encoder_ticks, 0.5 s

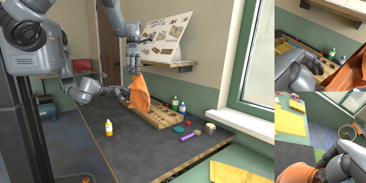R joints 128 42 -120 109 122 -91 172, 496 -140 306, 0 0 -100, -26 -97 0, 0, tips 15 40 124, 24 51 125, 6 50 126, -13 48 121. L joints 4 -1 -63 94 -60 -84 147, 472 -87 152, 73 -38 -56, -46 -89 0, 50, tips 17 -13 124, 27 -80 125, 6 -80 124, -16 -80 121. Torso joints 729. Camera 375 -814 417, 18 94 -29, 98 -19 -1
3504,2531,677,3291,3433,1017,4010,0,15,40,124,24,51,125,6,50,126,-13,48,121,2093,2034,1327,3113,1371,1097,3723,50,17,-13,124,27,-80,125,6,-80,124,-16,-80,121,729

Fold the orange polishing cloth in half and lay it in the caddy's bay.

3503,2531,677,3290,3433,1017,4010,0,23,81,100,22,25,111,6,35,117,-12,48,121,2125,2033,1324,3085,1396,1092,3742,50,17,-13,124,26,-80,125,6,-80,124,-15,-80,121,729
